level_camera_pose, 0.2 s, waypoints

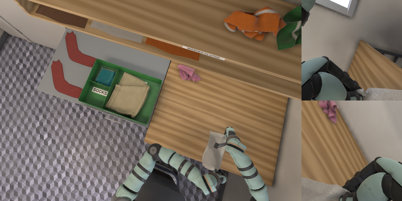R 432 1021 13, 16 97 -19, 27 14 95, 0, tips 12 29 106, 18 42 105, 4 42 107. L 363 1021 -183, 13 91 38, -94 0 33, 0, tips 11 -32 105, 18 -39 104, 3 -42 106. Base. Camera 2073, 0 98 21, 100 0 0
R608755253516597481527514595000t500500500i500500500m500500500 L591755204513591538406500533000t500500500i500500500m500500500 B500500500

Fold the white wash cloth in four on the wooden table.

R608755253518596481528514595000t505536482i496478488m500487492 Lt506468483i497519489m501510494 B500499500
